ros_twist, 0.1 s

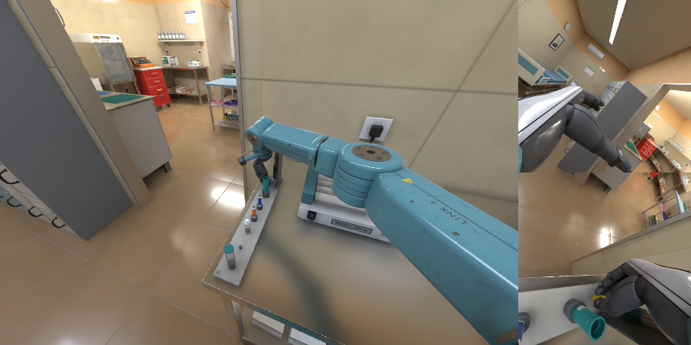R 663 -130 33, -28 -31 -91, 92 16 -34, 4, tips 15 37 124, 24 56 125, 6 57 126. L 393 340 551, 100 1 -3, 1 -99 -16, 96, tips 15 12 123, 21 -106 124, 4 -106 125. Base. Head -10 36. Camera 173 -15 449, 79 -14 -59, -17 -99 0

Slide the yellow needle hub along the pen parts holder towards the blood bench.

right_twist: {linear: {x: 0.000, y: 0.000, z: 0.000}, angular: {x: 0.00, y: 0.00, z: 0.00}}
right_gripper: {position: 0.000}
right_thumb: {thumb_x: 0.000, thumb_y: 0.000, thumb_z: 0.000}
right_index: {index_x: 0.000, index_y: 0.000, index_z: 0.000}
right_middle: {middle_x: 0.000, middle_y: 0.000, middle_z: 0.000}
left_twist: {linear: {x: 0.000, y: 0.000, z: 0.000}, angular: {x: 0.00, y: 0.00, z: 0.00}}
left_gripper: {position: 0.096}
left_thumb: {thumb_x: 0.000, thumb_y: 0.000, thumb_z: 0.000}
left_index: {index_x: 0.000, index_y: 0.000, index_z: 0.000}
left_middle: {middle_x: 0.000, middle_y: 0.000, middle_z: 0.000}
cmd_vel: {linear: {x: 0.000, y: 0.000}, angular: {z: 0.00}}
head: {pan: 0.00, tilt: 0.00}
